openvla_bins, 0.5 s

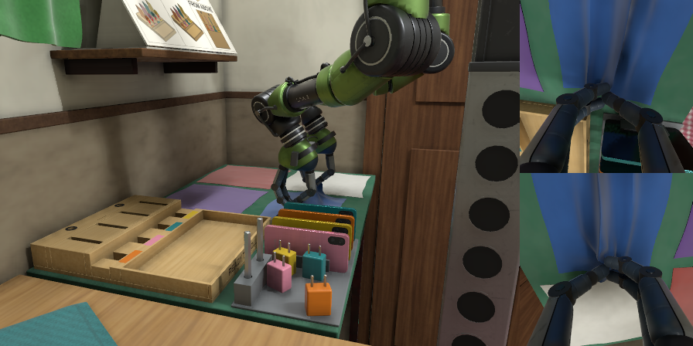R 152 26 1117, -9 96 28, -94 -17 28, 0, tips 0 -5 141, 12 5 144, -12 5 144. L 77 72 942, -8 96 27, 94 16 -29, 0, tips 0 2 140, 12 -3 146, -12 -9 142. Base. Camera 350, -1 -97 -25

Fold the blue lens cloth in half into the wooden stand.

120 109 126 136 122 151 0 128 128 128 128 128 128 128 128 128 121 109 125 136 122 150 0 128 127 127 128 130 128 128 129 128 128 128 128
